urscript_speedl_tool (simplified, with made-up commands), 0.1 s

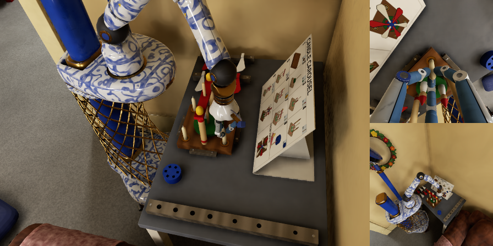R 17 813 649, -3 100 -1, -100 -3 0, 8, tips 0 -10 146, 12 7 146, -11 6 146. Base. Camera 1694, -11 75 65, 99 14 0

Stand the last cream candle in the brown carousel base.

speedl(in_tool([0.000, 0.000, 0.000, 0.00, 0.00, 0.00]), a=5)
rq_move(255)
set_thumb([0.000, 0.000, 0.000])
set_index([0.000, 0.000, 0.000])
set_middle([0.000, 0.000, 0.000])
set_base([0.000, 0.000, 0.00])
